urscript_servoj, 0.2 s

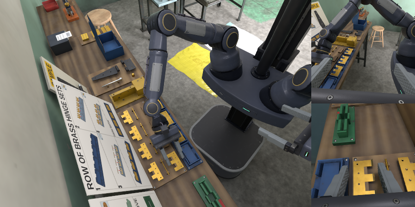R joints 11 56 19 85 30 31 78, 594 -15 40, 23 75 -62, 95 -30 0, 50. L joints 30 13 13 101 45 93 58, 383 175 301, -8 -95 -29, -99 9 -4, 110. Torso joints 521. Base. Camera 809 158 824, -37 -44 -82, -71 71 -6
servoj([0.1937, 0.9737, 0.3248, 1.4772, 0.5207, 0.5347, 1.3630]) # right
rq_move(139) # right
servoj([0.5316, 0.2191, 0.2199, 1.7572, 0.7825, 1.6211, 1.0099]) # left
rq_move(0) # left
set_torso([0.521])
set_base([0.000, 0.000, 0.0000])

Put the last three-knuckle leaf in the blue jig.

servoj([0.1979, 0.9760, 0.3276, 1.4790, 0.5218, 0.5302, 1.3576]) # right
set_base([0.000, 0.000, 0.0002])
